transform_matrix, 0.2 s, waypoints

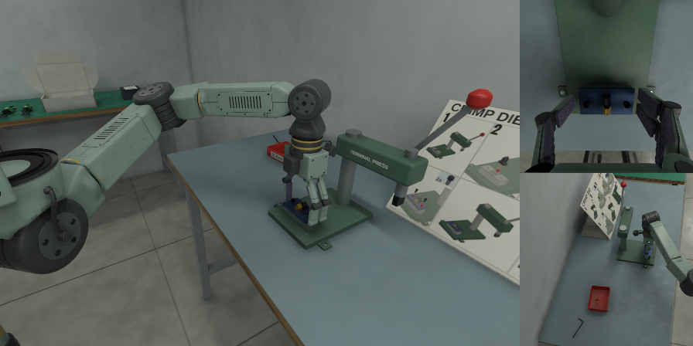R 665 -201 54, 0 0 -100, -32 -95 0, 96. Base. Camera 211 -467 416, 67 58 -47, 65 -76 -1
matrix: 0.948 -0.318 0.000 0.665 -0.318 -0.948 0.002 -0.201 -0.001 -0.002 -1.000 0.054; gripper: 0.096
base: 0.000 0.000 0.000

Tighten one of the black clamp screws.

matrix: 0.947 -0.320 0.007 0.665 -0.320 -0.947 -0.001 -0.201 0.007 -0.001 -1.000 0.072
base: -0.001 0.000 0.000
